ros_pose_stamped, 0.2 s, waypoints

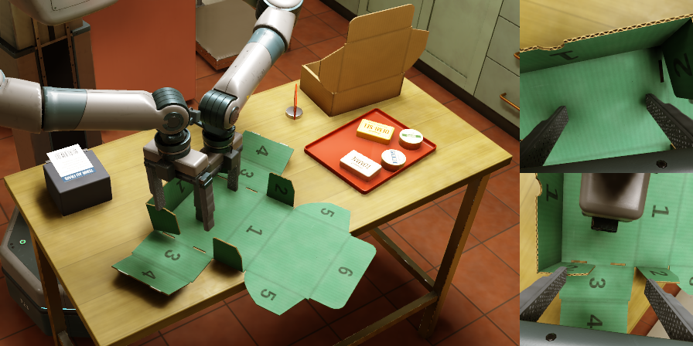R 655 -152 100, 10 5 -99, 97 21 11, 117. L 607 -11 15, 1 0 -100, -22 98 0, 117. Base. Camera 1473 -834 1148, -50 56 -66, 71 70 6
right_pose: {position: {x: 0.6549, y: -0.1515, z: 0.0999}, orientation: {x: 0.625, y: 0.779, z: 0.049, w: 0.024}}
right_gripper: {position: 0.1171}
left_pose: {position: {x: 0.6074, y: -0.0110, z: 0.0148}, orientation: {x: -0.112, y: 0.994, z: 0.000, w: 0.005}}
left_gripper: {position: 0.1169}
base: {forward: 0.0000, left: 0.0000, turn_left: 0.000}

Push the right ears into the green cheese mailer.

right_pose: {position: {x: 0.6828, y: -0.1473, z: 0.1092}, orientation: {x: 0.625, y: 0.779, z: 0.038, w: 0.018}}
right_gripper: {position: 0.1218}
left_pose: {position: {x: 0.6047, y: -0.0106, z: 0.0028}, orientation: {x: -0.108, y: 0.994, z: -0.001, w: 0.003}}
left_gripper: {position: 0.1172}
base: {forward: 0.0001, left: 0.0000, turn_left: 0.000}
